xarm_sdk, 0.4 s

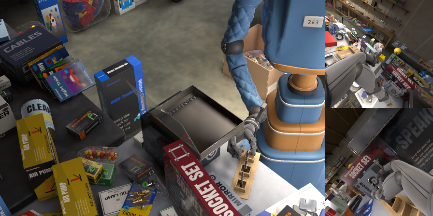R 447 -276 104, 98 20 -3, 20 -98 7, 36, tips 17 20 124, 26 73 125, 6 73 125, -13 40 66. L 581 81 520, -6 -86 -50, -99 -2 16, 96, tips 17 13 122, 29 -106 124, 6 -107 125, -18 -107 121. Camera 1415 -425 1311, -70 -10 -71, -8 100 -6
right.set_servo_cartesian([447.0, -276.3, 103.9, 112.0, -85.8, 79.5])
right.set_gripper_position(320)
right.move_thumb(16.5, 20.2, 123.9)
right.move_index(25.9, 72.9, 125.1)
right.move_middle(5.6, 72.7, 125.1)
right.move_ring(-13.1, 39.9, 66.3)
left.set_servo_cartesian([580.7, 80.8, 520.4, 162.1, -58.1, -73.4])
left.set_gripper_position(850)
left.move_thumb(16.8, 12.6, 122.0)
left.move_index(29.1, -105.9, 123.5)
left.move_middle(5.6, -106.9, 124.6)
left.move_ring(-18.0, -107.0, 121.0)

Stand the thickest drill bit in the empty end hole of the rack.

right.set_servo_cartesian([400.7, -268.5, 113.1, 107.5, -82.5, 89.2])
right.set_gripper_position(321)
right.move_thumb(16.4, 20.3, 123.9)
right.move_index(25.7, 73.0, 125.0)
right.move_middle(5.6, 72.8, 125.0)
right.move_ring(-13.3, 40.6, 65.8)
left.set_servo_cartesian([580.5, 80.7, 520.5, 162.2, -58.1, -73.5])
